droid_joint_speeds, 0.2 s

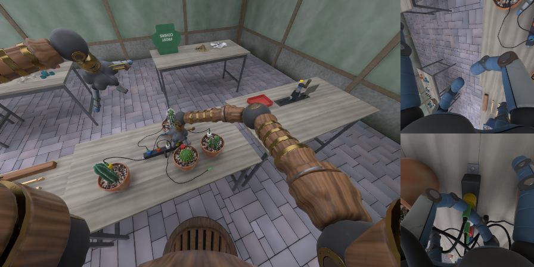R joints 1 77 -111 70 83 -52 -87, 694 201 64, 9 23 -97, -94 34 0, 8, tips 0 -13 161, 116 0 177, -3 14 162, -125 0 174. L joints 76 99 -79 121 71 -79 114, 699 448 519, 56 18 -81, -29 -87 -39, 25, tips 0 22 163, 144 0 159, 0 -23 163, -140 0 163. Torso joints 448. Base. Camera 112 6 887, 63 2 -77, 3 -100 0

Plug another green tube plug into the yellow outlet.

[0.01, 0.03, -0.02, 0.03, 0.02, 0.00, 0.01, 1.00, 0.000, 0.000, 0.000, 0.000, 0.000, 0.000, 0.000, 0.000, 0.000, 0.000, 0.000, 0.000, 0.00, 0.00, 0.00, 0.00, 0.00, 0.00, 0.00, 0.87, 0.000, 0.000, 0.000, 0.000, 0.000, 0.000, 0.000, 0.000, 0.000, 0.000, 0.000, 0.000, 0.001, 0.000, 0.000, 0.00]
